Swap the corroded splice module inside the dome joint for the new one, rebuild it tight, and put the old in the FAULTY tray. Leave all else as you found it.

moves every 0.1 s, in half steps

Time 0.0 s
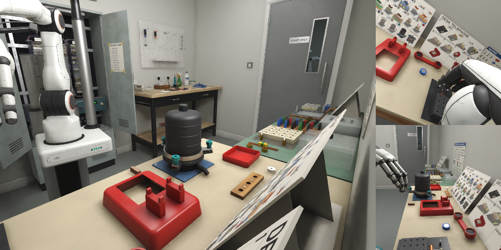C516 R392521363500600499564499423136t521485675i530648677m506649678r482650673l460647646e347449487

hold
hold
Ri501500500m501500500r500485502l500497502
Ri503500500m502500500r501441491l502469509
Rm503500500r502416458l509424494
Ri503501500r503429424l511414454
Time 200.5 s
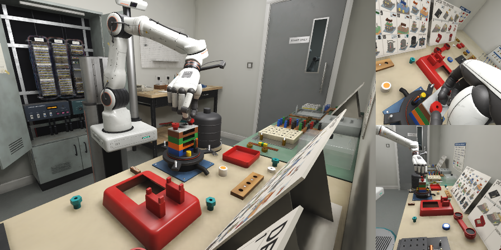C516 R502543424500600496459497409015t524541654i524592657m509561605r486557594l469555584e422451503

R499502502502596505500
R499502502503598504500
R499504502503598504500
R499506502504594502500t500502500i500497500
R499508502504558502500t500505500i501495500
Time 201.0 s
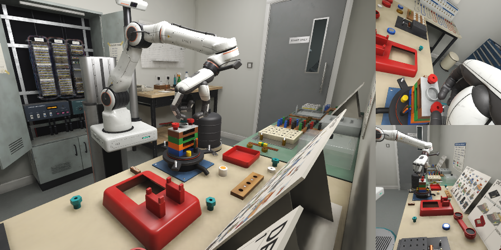C516 R502544424497600497406496467014t524541654i524592657m509561605r486557594l469555584e445464488

R497506501i501494500
Ri501494500
R497500501501498498500t500497500i500494500
R497500501t500501499i500496498m500500499r500500499
R499500502500498500500m500500498r500501498l501501498
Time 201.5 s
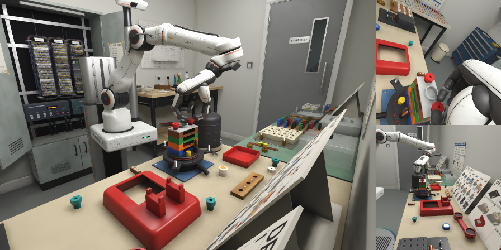C516 R502545424497600499401496483009t524543654i525586657m509561605r486557594l469555584e447466486

R499500502502498501500t500505499i501495498m500500497r500501497
R499498502502492501500i501495498m500500497r500501497l501501497
R497498501500458500500m500500497r500500497l500500498
R496500503501422498500i501494498
R495500504501406498500t501505498i501494497m500500498l500500499
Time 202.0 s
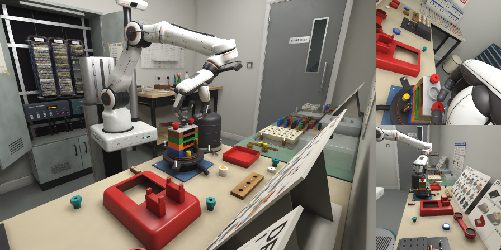C516 R502545424496600499408496462008t524544655i525586657m509562601r486558590l470556581e441461492

R496500503500402500500i501493497r499501498l500500499
R496500503500400500500
R494500503501402498500t500507497i501493497m500501498r500501498l500500499
R494502503499404497500
R494502503499408497500t499508497i501492497m500500498r500500498l501501498
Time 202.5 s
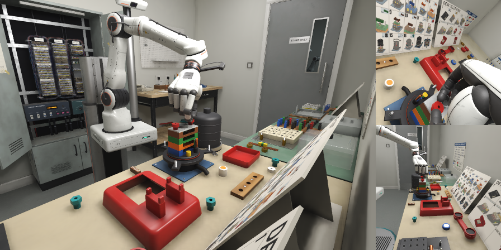C516 R502544424498600497483497401008t525544654i525585657m509562598r486558587l469556580e416450505

R494502503501412498500t500509497i502491497
R494502503502424496500
R492502502500444496500t500510496i502489496m500500498r500501499l500500499
R492502502499456497500
R494504503501462498500t500511496i502488495r500501498
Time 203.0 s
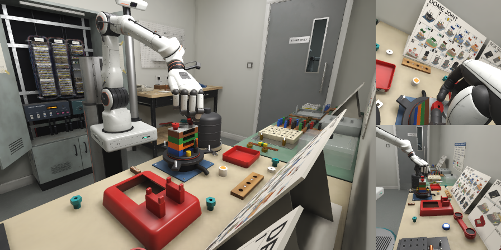C516 R503544424501600497546497411008t525545655i526586657m509562596r486559586l469557578e403448511

R494504503501462498500
R492504502501464498500t500512495i502487494m500501499l501501499
R493504501501462498500i502486493m500501498
R493504501500464500500
R493504501502464501500t501513494i502484493r500500498l500500499
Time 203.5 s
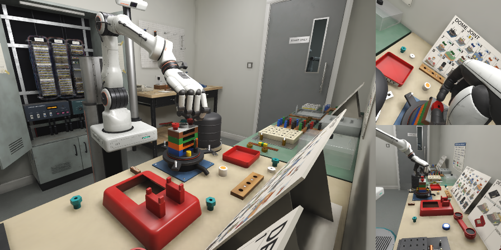C516 R503544424502600497574496433008t525546655i526586657m509563594r486559584l470558576e402448512

R493504501503464499500
R493504501503464499500t501514493i502483492m500500499l500500498
R493504501501464498500
R493504501501460498500t500515493i503482491m500500498r499501499l501501499
R494504499503454499500
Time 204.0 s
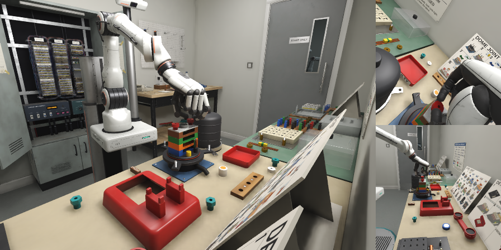C516 R503544424503600498593497462008t525545655i525586657m509563593r486559582l469558574e404448508

R494502499503448499500t501517492i504481490m500500498r499501498l501501499
R494502499503446499500
R494502499503442499500
R496502500503430499500t501518491i503480489m500501499r500501499l500500499
R496502498503418499500
